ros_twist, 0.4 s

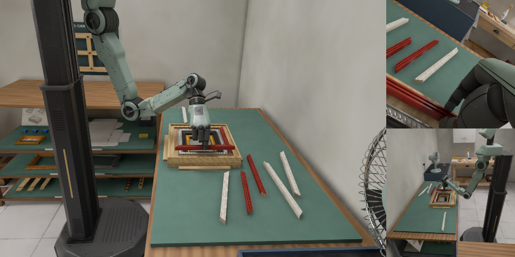R 512 -314 107, 9 -3 -100, -7 -100 3, 3, tips 19 41 149, 22 72 150, 8 54 76, -14 51 68. Base. Camera 345 -1307 614, 11 91 -40, 99 -10 4

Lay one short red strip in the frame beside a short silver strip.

twist: {linear: {x: -0.006, y: -0.006, z: -0.013}, angular: {x: 0.00, y: 0.00, z: -0.02}}
gripper: {position: 0.000}
thumb: {thumb_x: 0.000, thumb_y: 0.000, thumb_z: 0.000}
index: {index_x: 0.000, index_y: 0.000, index_z: 0.000}
middle: {middle_x: 0.000, middle_y: 0.000, middle_z: 0.000}
ring: {ring_x: 0.000, ring_y: 0.000, ring_z: 0.000}
cmd_vel: {linear: {x: 0.000, y: 0.000}, angular: {z: 0.000}}
